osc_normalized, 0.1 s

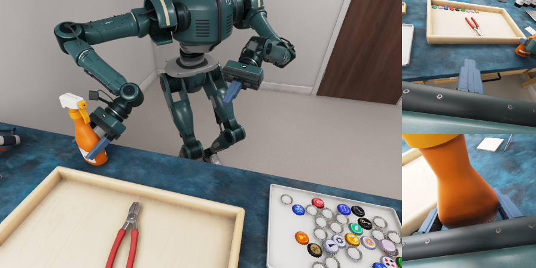R 384 -612 185, 25 -85 -46, -96 -29 0, 80. L 531 -218 301, 39 -80 -45, -90 -44 1, 0. Camera 973 -559 643, -66 38 -64, 50 87 0

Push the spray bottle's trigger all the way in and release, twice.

[0.002, 0.000, -0.003, 0.000, 0.000, 0.000, -0.27, 0.000, 0.000, 0.000, 0.000, 0.000, 0.000, 1.00]
